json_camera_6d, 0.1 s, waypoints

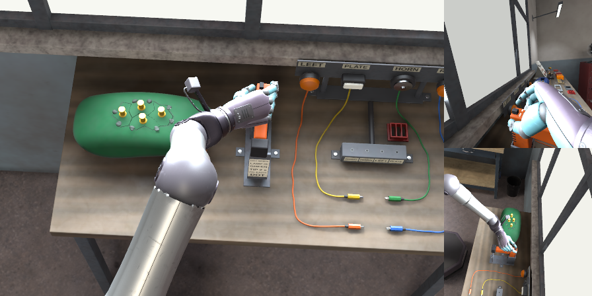R 91 -137 1657, 30 -43 85, 91 -13 -38, 22, tips 15 21 124, 15 71 125, 7 44 70, -10 40 62, -21 39 57. Camera 1649, 1 -43 -90
{"arm": {"position": [0.091, -0.137, 1.657], "rotation": [-0.278, -0.893, -0.355, 0.914, -0.132, -0.383], "gripper": 0.022, "thumb": [0.015, 0.021, 0.124], "index": [0.015, 0.071, 0.125], "middle": [0.007, 0.044, 0.070], "ring": [-0.010, 0.040, 0.062], "little": [-0.021, 0.039, 0.057]}}

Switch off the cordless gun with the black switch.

{"arm": {"position": [0.091, -0.142, 1.648], "rotation": [-0.278, -0.893, -0.355, 0.914, -0.132, -0.383], "gripper": 0.021, "thumb": [0.015, 0.022, 0.124], "index": [0.015, 0.071, 0.125], "middle": [0.006, 0.044, 0.074], "ring": [-0.010, 0.039, 0.065], "little": [-0.021, 0.039, 0.058]}}
